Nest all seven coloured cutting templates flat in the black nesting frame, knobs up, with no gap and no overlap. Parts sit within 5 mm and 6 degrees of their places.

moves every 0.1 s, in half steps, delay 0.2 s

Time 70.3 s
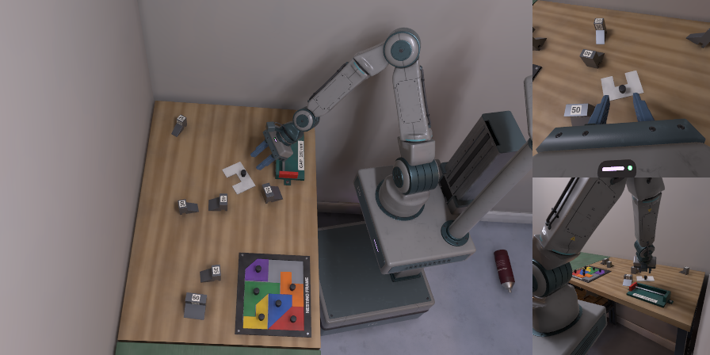C560 R519878477437574476465500594042e616773510

hold
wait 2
R492514495
R480532491
R467548485
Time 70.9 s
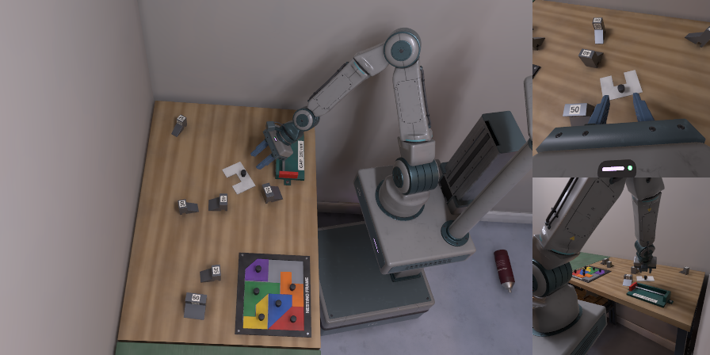C560 R519878477437574476465500593042e616773510

R459556483502502499500
R462552483
R467542485503500501492
R478530490
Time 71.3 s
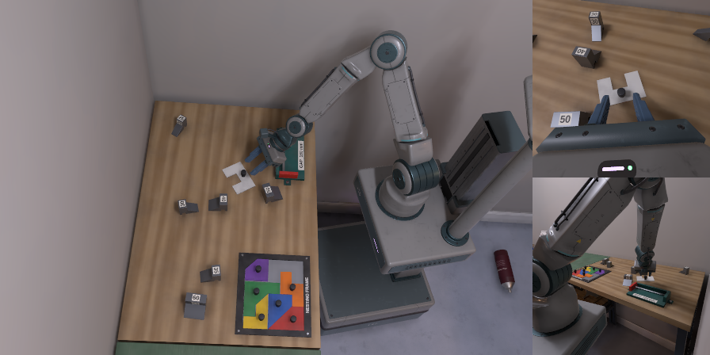C560 R512888474437574477465500594042e602781511

R485520495
R492510498
hold
hold
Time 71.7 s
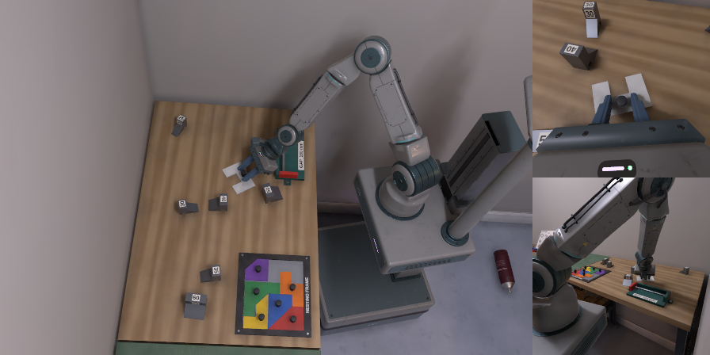C560 R508893473437574477465499594034e597785512

R500502500500500500466
hold
R500502500
hold
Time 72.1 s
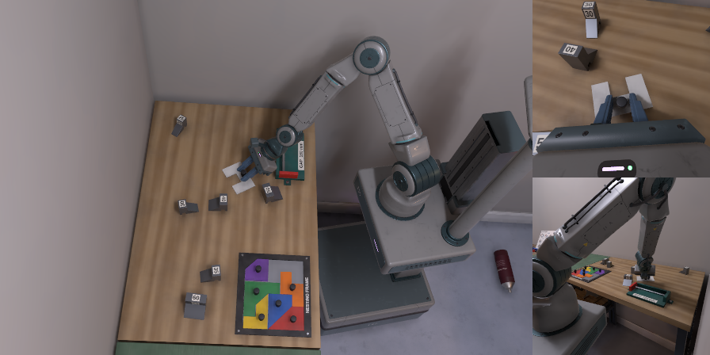C560 R508893473436574477465499594017e597785512

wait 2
R500482500
R500458496
R502432476500494500500
R505422450501484502500
R510434421499474503500
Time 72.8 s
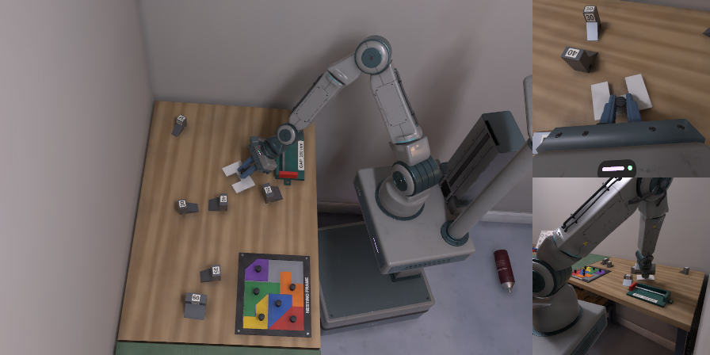C560 R508890472437574477465499594017e599782510

R517456398499468503500
R525478387499464503500
R529490382499462503500
R536496382499462503500
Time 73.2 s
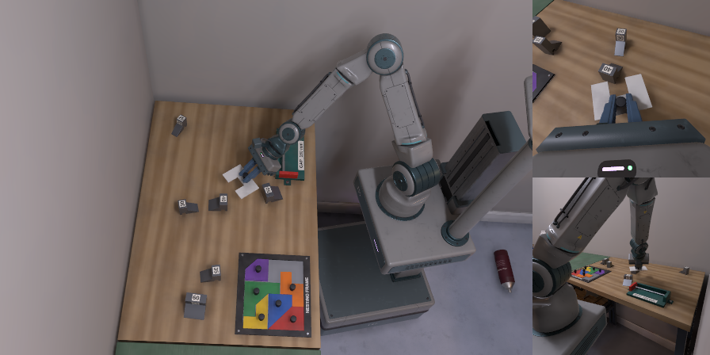C560 R510877455441573466448498585017e602773502

R541498386498460504500
R546498387498460504500
R553500391498460504500
R556498393499460503500
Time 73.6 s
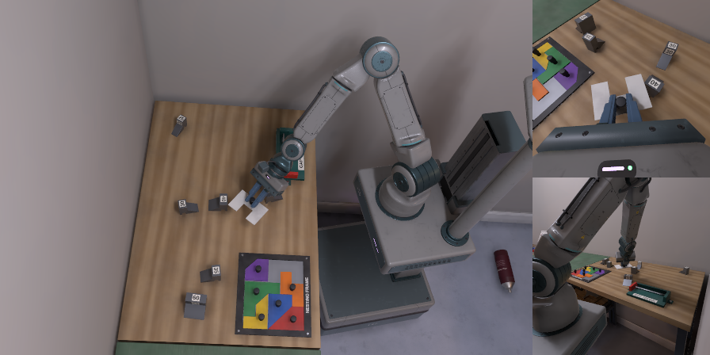C560 R517876431451572451427497568017e596775500

R562498394499460503500
R565500399498460504500
R568504404497460502500
R569516413497462502500
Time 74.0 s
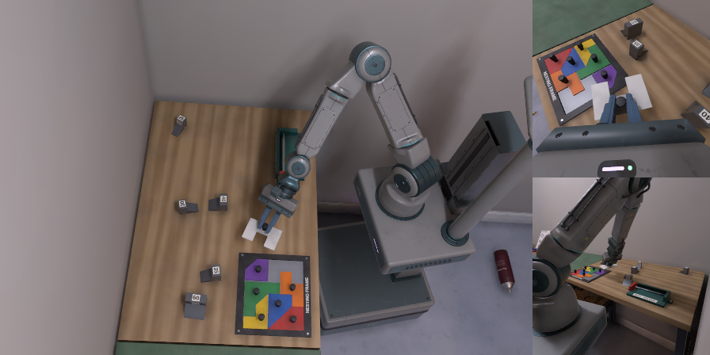C560 R527876412463571440413495549017e591777497

R566528424498464501500
R546544449498476501500
R527554474498488501500
R509548492
